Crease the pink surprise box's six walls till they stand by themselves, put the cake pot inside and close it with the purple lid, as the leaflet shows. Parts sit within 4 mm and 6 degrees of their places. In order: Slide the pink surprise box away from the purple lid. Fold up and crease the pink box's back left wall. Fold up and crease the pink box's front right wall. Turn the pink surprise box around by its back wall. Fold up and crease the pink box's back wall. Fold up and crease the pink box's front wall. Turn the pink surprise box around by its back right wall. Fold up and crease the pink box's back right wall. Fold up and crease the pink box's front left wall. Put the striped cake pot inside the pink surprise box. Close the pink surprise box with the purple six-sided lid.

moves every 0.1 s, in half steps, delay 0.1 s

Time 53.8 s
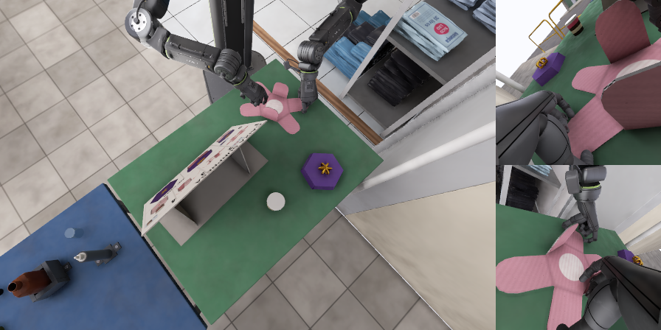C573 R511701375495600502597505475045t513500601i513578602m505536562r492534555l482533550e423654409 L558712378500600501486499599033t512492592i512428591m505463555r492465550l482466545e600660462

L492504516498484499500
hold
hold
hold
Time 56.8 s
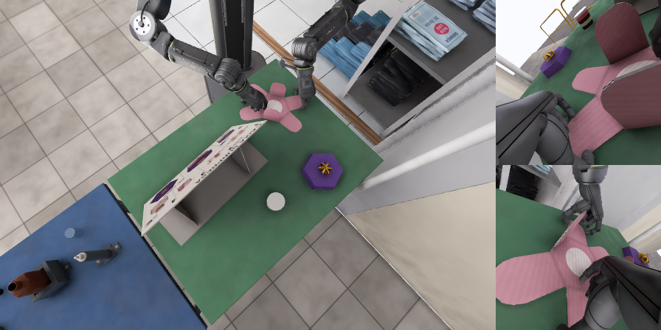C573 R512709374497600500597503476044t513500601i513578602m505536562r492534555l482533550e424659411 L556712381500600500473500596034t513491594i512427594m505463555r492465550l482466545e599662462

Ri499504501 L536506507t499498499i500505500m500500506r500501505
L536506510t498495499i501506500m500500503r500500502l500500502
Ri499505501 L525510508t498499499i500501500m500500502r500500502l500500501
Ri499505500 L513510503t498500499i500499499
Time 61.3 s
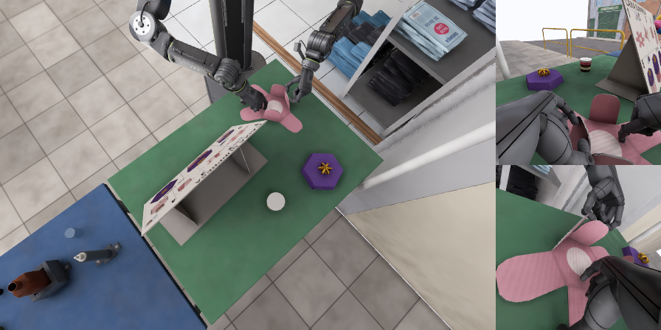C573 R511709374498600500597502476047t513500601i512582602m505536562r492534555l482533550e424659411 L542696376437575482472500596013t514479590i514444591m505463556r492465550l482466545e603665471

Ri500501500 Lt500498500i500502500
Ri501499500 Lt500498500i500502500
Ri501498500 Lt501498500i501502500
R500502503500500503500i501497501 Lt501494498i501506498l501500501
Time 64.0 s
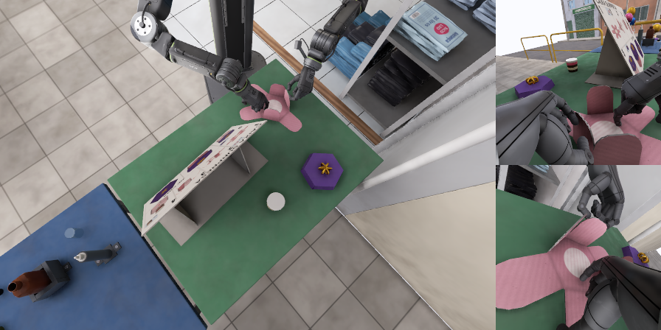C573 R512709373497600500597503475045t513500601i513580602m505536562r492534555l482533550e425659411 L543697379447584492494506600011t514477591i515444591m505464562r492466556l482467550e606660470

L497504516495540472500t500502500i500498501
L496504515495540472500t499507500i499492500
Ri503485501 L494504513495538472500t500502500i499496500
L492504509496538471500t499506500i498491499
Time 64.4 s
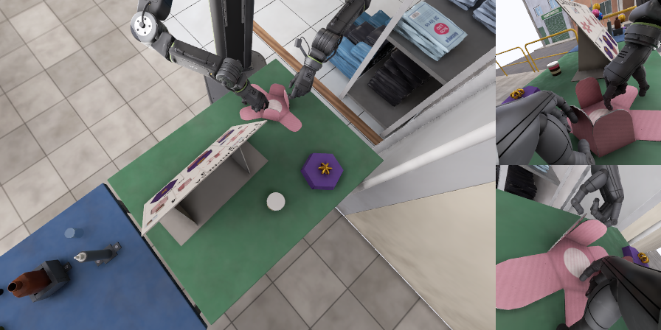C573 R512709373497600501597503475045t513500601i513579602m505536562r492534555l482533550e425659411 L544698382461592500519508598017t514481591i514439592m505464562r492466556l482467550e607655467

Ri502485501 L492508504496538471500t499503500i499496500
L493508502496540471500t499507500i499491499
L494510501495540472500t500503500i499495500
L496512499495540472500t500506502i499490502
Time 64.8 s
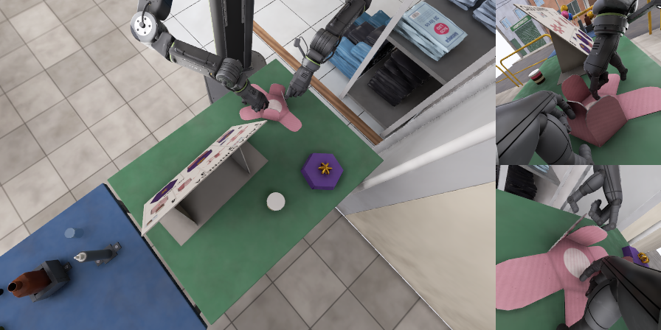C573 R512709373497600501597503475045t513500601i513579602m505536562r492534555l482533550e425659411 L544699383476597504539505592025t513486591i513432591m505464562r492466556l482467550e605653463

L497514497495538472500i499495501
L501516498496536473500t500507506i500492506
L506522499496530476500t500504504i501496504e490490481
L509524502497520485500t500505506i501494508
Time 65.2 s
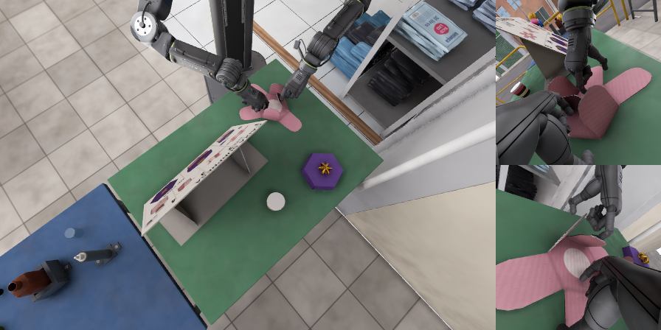C573 R512709374497600501597503475045t513500601i513579602m505536562r492534555l482533550e425659411 L544702383496600505562499578038t513493594i512422594m505464562r492466556l482467550e603651459

Rt500500499i502487500 L510528506499510492500t500504505i501495507
R492504506502506507500t500505494i501492495 L508530506i501498506
R492488506502514507500i500494494 L506536505t500502502i501502503
R487482500502526504500t500505494i500496494 L500530503i501505502
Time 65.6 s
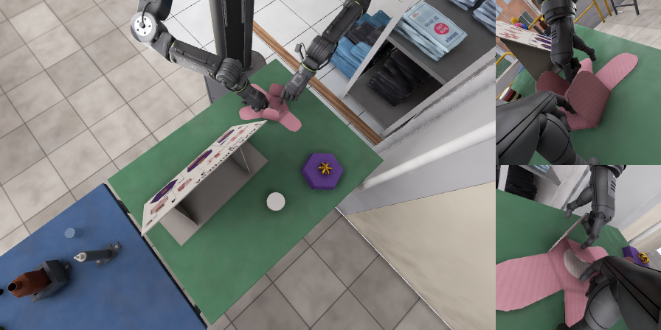C573 R512709374497600501597503475044t513501601i513578601m505536562r492534555l482533550e425659411 L546706384503600504569495572047t513498600i513415602m505464562r492466556l482467550e603651459

R481478489499536502500t500504494i499498494 Li500505501
R476492482498542499500t500505500i500495499 Li500506500
R472500477498544499500t500499500i500500499 L502518501i501508500
R472504477498546499500t500500499i500501499 Lt499500500i501509500
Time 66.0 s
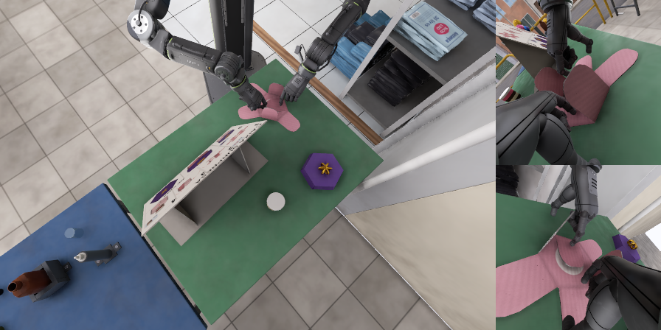C573 R510707373495600502591505460033t513507593i513570593m505536562r492534555l482533550e422658411 L546708384502600502569497572047t513500601i512415603m505464562r492466556l482467550e603652459

R475504479498546499500t500500497 Li501509501
R479506482497546500500 Li501510501
R480506483496546499500 Li501511501
R480508483496546499500 Lt501500500i501512501
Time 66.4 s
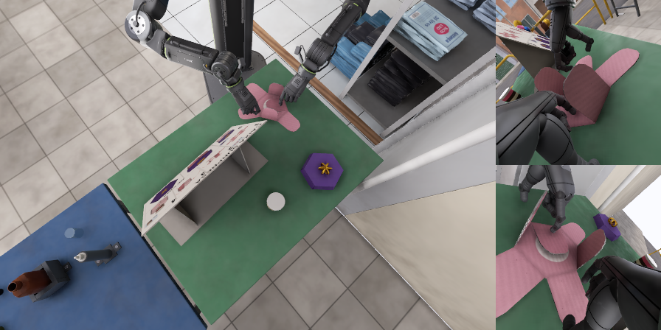C573 R505708369497600502575504434032t513508592i513570592m505536562r492534555l482533550e420660413 L546709383502600502569498572047t512500601i513417601m505464562r492466556l482467550e602653459

R479510485497546497500 Lt500501500
R480510486498544499500e503510505 Li500513501
R482510487498544499500 Li500514501
R486508488497544500500 Li501514502
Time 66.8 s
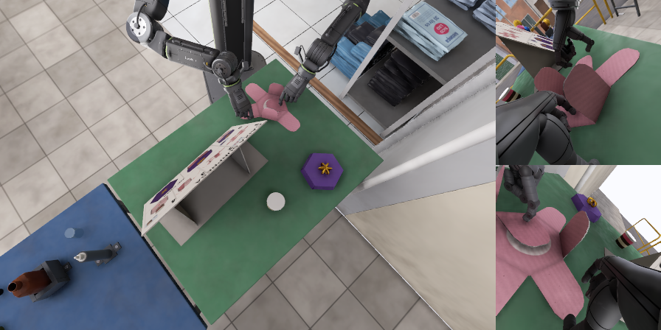C573 R501709366498600501554502416032t513509591i513570592m505536562r492534555l482533550e419663415 L546709383502600502569498572047t512500601i513418601m505464562r492466556l482467550e602653459

R489508491497544500500 Li501514502
R494506495498534499500 Lt501500500
R497504497498520499500
hold
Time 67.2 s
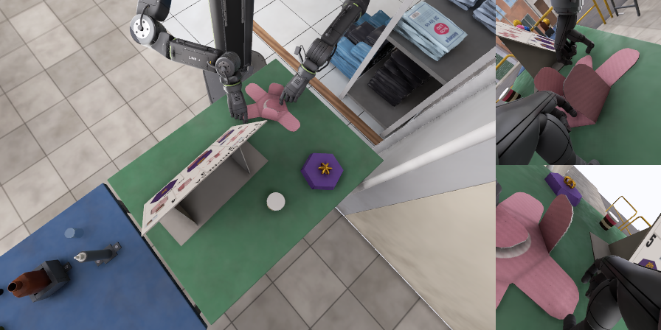C573 R499711364499600500533501406032t513509591i513570592m505536562r492534555l482533550e421665415 L546709383502600502569498572045t512500601i512422602m505464562r492466556l482467550e602653459

hold
Li501508501
hold
Li501507502
Li501506502
hold
Li501505501
Li501504501
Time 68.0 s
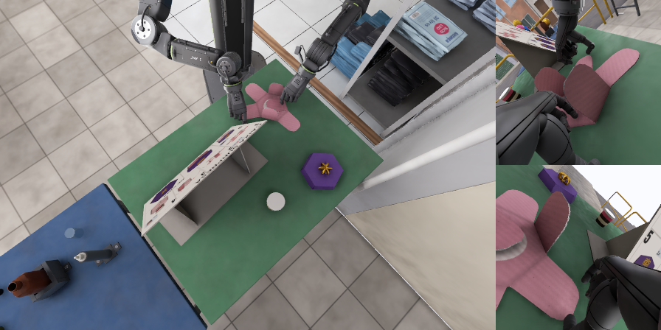C573 R499711364500600500528500404032t513509591i513570592m505536562r492534555l482533550e422665416 L546708383502600502569498572044t513500601i513424603m505464562r492466556l482467550e602652459

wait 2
R496508505500502500500 Li501503500
R494514508 Li501502500
R494516508
R499512504500502500500 Li501502501
R502510504i500499500 Li501501501
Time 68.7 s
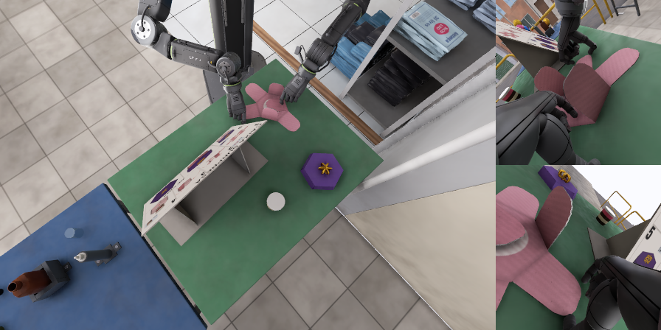C573 R498713365500600500527500404032t513509591i513571592m505536562r492534555l482533550e421666416 L546709383502600502569497572044t513500601i513423602m505464562r492466556l482467550e602652459

hold
Rt500502500i500496500
Rt502508500i501491500
Rt502511499i501487500 Li501501501
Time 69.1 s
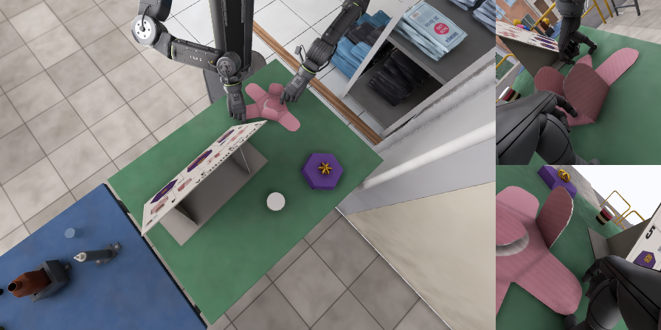C573 R498713365500600500526500404032t512509591i513571591m505536562r492534555l482533550e422666416 L546709384502600502569497572044t513500601i513423602m505464562r492466556l482467550e602652459

Ri501488500
Rt502504500i501495500
Rt501503499i500497499m500500499r500500499l500500499 Li501500502
R500508500m500500497r500500498l501500498
R500498500r500500497
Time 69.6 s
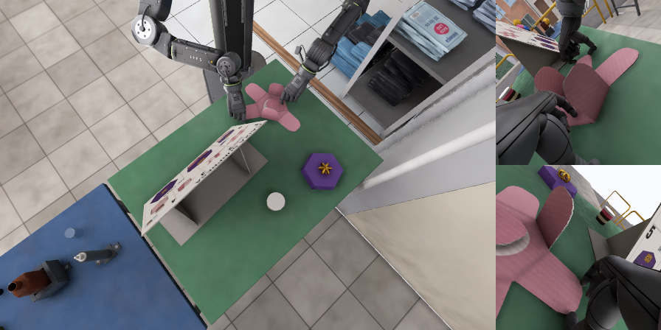C573 R498713365500600500526500404026t512512591i513564591m505536562r492534555l482533550e422667416 L546709384502600502569497572044t513500601i513423602m505464562r492466556l482467550e602653459

R503488500501500498500m500500497l501500498
R501484498506500484500m500500497r500500498l500500498 Li501499501
R500482500508500468500 Li501499500
R498488499512500458500 Li501498500
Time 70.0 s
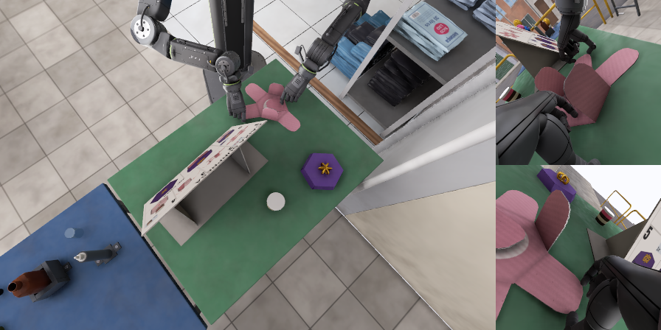C573 R498711365504600502526500404025t512513591i513564591m505537558r492534552l482533547e421666417 L546708383502600502569498572044t513500601i513423603m505464562r492466556l482467550e602652459

R498492499513500453500m500501498r500501498l500501499
R500494500513500453500m500500499e460500524 Li500498500
R500496500511500452500 Li500497501
R500496500511500452500m500500501r499500500
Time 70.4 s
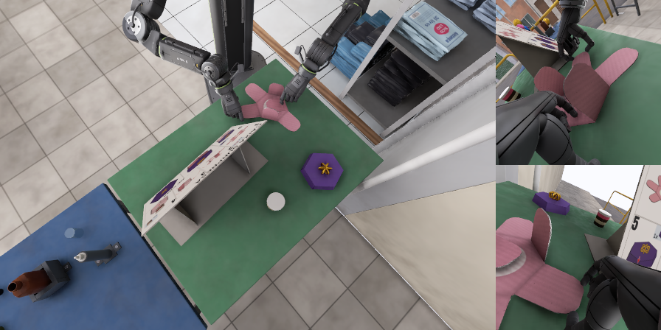C573 R499710365531595509527500404025t511513591i513564591m505537556r492534550l482534546e414667420 L546709383502600502569497572044t513500601i513423602m505464562r492466556l482467550e602652459

R502496501513500453500t502502500
R504490501513500456500 Li501496500
R509484502511502459500
R515474504507502472500
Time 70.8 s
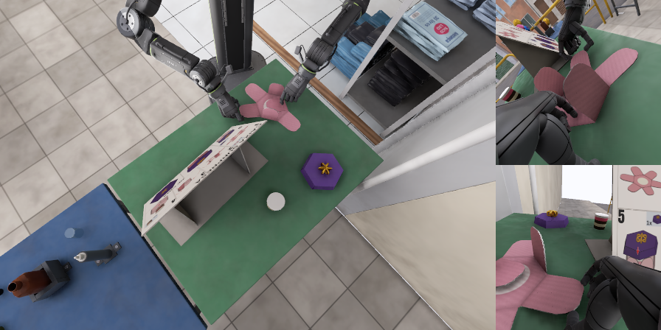C573 R499708366553584515527500404025t511514590i513564591m505537557r491534550l482534546e408667424 L546709384502600502569497572044t513500601i512423602m505464562r492466556l482467550e602652459

R523466506 Li501495501
R532460508501500496500 Li501495501
R539462509t502502500i500496499
R545468512t502503500m500500499r500501500
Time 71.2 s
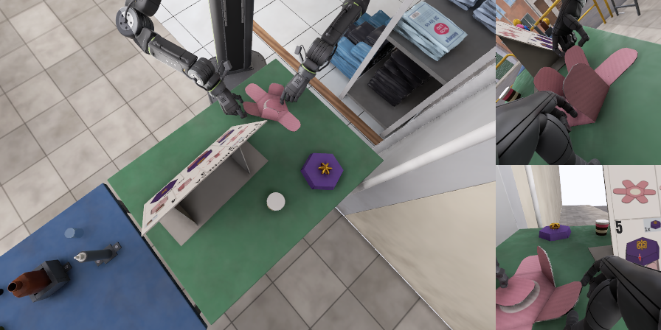C573 R503701367563575517526500404024t512513590i513564591m505537557r491534550l482534546e407667425 L546709384502600502569497572045t513500601i512422602m505464562r492466556l482467550e602652459

R549474513t501503500l500500499 Li501495500
R551480514r500501499
R551486514t500504500i500498500e534508484 Li501495500
R549492513i500498500
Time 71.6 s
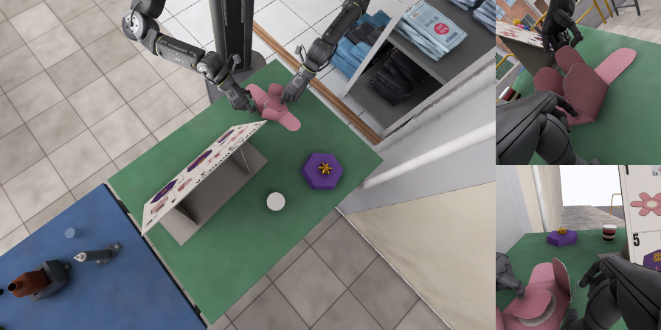C573 R512697369563575517527500404021t513515590i514560590m505537556r491535550l482534545e412668423 L546709384502600502569497572045t513500601i513422602m505464562r492466556l482467550e602652459

R545496512t500503499i500497500
R529500509t500503499
Rt501503500i500498500
Ri500498500
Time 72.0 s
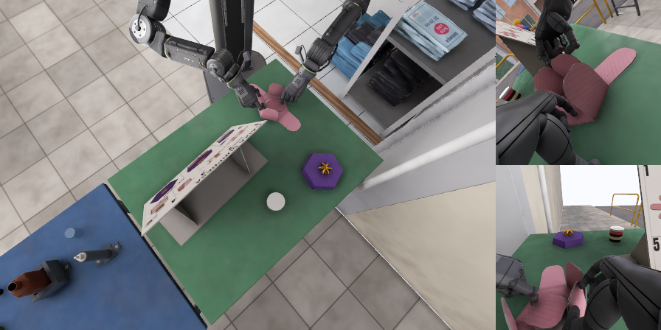C573 R518696371563576517526500404016t513519590i514558590m505537556r491535549l482534545e418670421 L546709384502600502569497572045t513500601i513421602m505464562r492466556l482467550e603652460

Rt501502500i500498500
Rt500502500i500497500 L500500500500500500500
Rt500502500
Rt500502500i500498500
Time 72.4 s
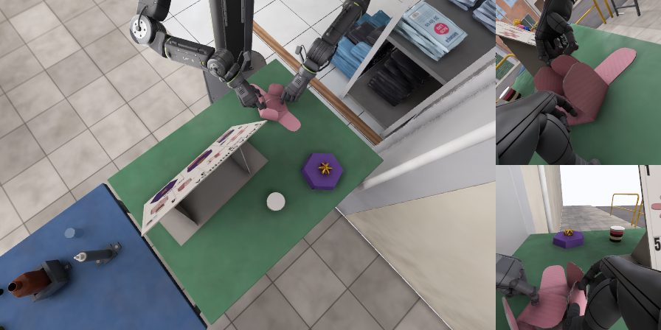C573 R519696371563576517526500404012t514522590i515555590m505537556r491535549l482534545e418670421 L546709384501600501569498572046t513500601i513420602m505464562r492466556l482467550e603653460

Rt501503500i500498500 Li500498500
Ri500498500 L497500503
Rt501502500i500498500 Li500499500
Rt501505498i501495498 L497502503501500498500i499500500
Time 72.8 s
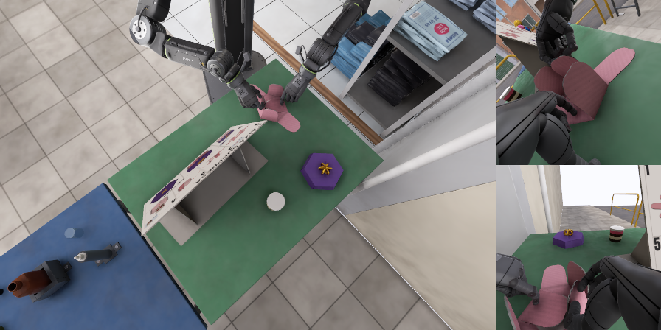C573 R519696371563576517526500404008t514525590i515552591m505537556r491535549l482534545e418670421 L546709383502600501569498572046t513500601i513418602m505464562r492466556l482467550e603653460

R499498504t501511495i502490495 L499510504504500495500i500501500
R499496504t501513495i502489495m500500499l501501499 L499516504505500494500
Rt500497503i499505503m500500501r500500501l501500501 Li500502500
Rt499493504m500500506r500499505l500499505 Li501503500
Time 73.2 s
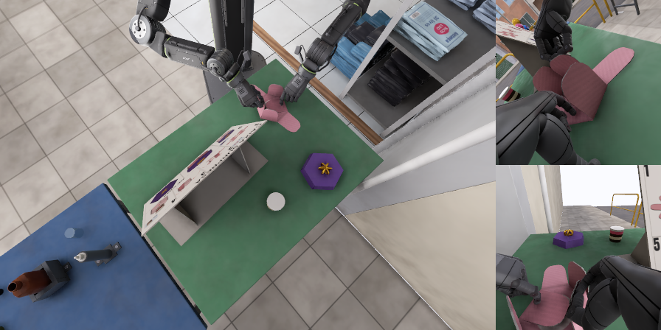C573 R518696371563576517526500404000t515533586i517544587m505537556r491535549l482534545e418670421 L546709384503600502569497572047t513500601i512418602m505464562r492466556l482467550e603652459

Rl500499505 Li501504501
Rm500500504r500499504 Li502505501
Rt500499501m500500502
R497500500499496502500t500498500i499502500r500500501 Li502505502
R490502497492484506500i500502500r500500501 Li502506502
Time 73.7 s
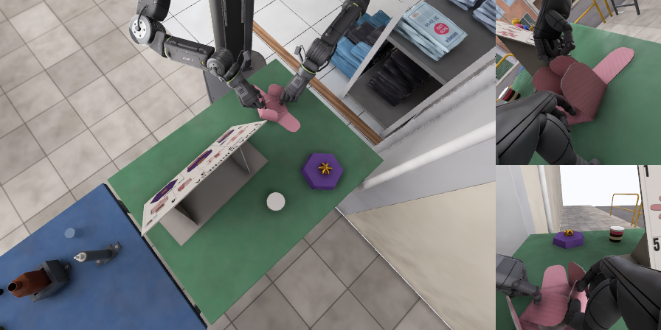C573 R518696371563576517526500404005t514527590i515552591m505537561r491534554l482533549e418670421 L546709383503600502569497572046t513500601i512419601m505464562r492466556l482467550e602653459

R484504497486472514500t501498500i500501500
R486506498482464519500 Li502507502
R489506504481460523500t500497500i499503500
R492504509481460523500 Li502508503
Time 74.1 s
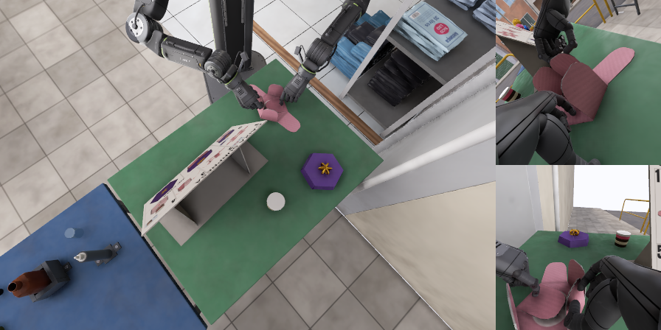C573 R516697371556581520539496408008t515525590i515554591m505537562r491534555l482533550e416666419 L546709383503600502569497572046t513500601i512419601m505464562r492466556l482467550e602653459

R493502512481460523500t499496500i499504500 L503516505
R493502512482460521500t499496500i499505500
R494504513482460521500t499496501 Li502508502
R497506513482460521500t499495501i499506500 Li502509501
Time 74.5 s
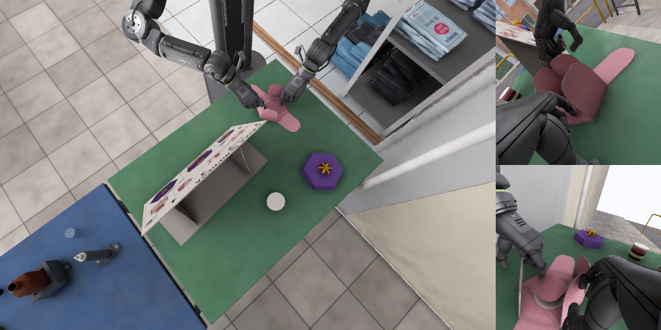C573 R514698372541589521558493419013t514522590i514558591m505537562r491534555l482533550e416662416 L546709383502600502569497572046t513500601i512420602m505464562r492466556l482467550e602653459

R498506512481462520500i500505500
R501508508481460520500t500494500i499507500
R503508505481460520500t500496499i499505499 Li503509501
R505510504482460521500t499494500i499508499 Li503510501
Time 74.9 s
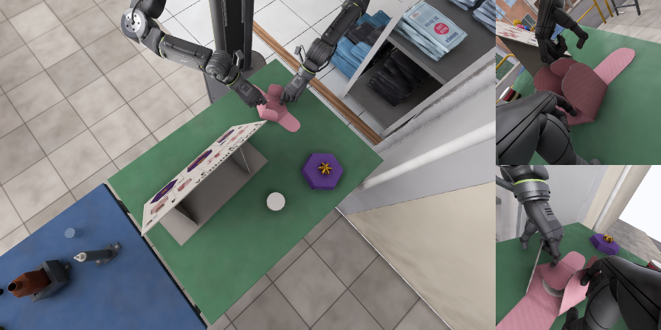C573 R513699374523596518578493438023t513516591i513565592m505537562r491534555l482533550e417658413 L546709383502600501569497572046t513500601i512420602m505464562r492466556l482467550e602653459

R506510502481462523500t499496500
R504514501481462523500t500494502i500508502 Li502510502
R503512500482462521500t500496502i500506503
R498508499483464520500t500492508i500511510 Li502511502
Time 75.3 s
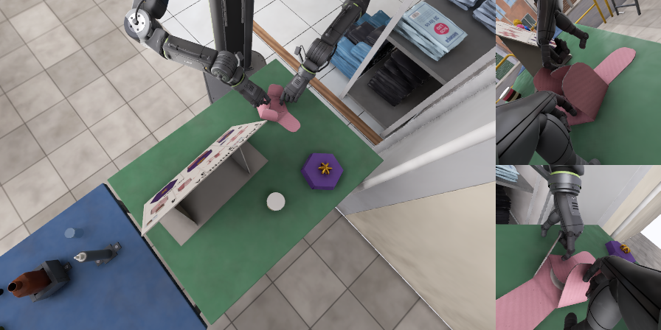C573 R513701374509599511590497456032t512510591i512573591m505537562r491534555l482533550e422656410 L546709383502600501569497572046t513500601i513420601m505464562r492466556l482467550e602653459

R494504501486470517500t500493509i501506510 L502512507
R497508500491480511500i501505508 L502500507
R499514502i501499504 L505492509507498495500
R499514502t500499501i501498502 L511492512i502511501
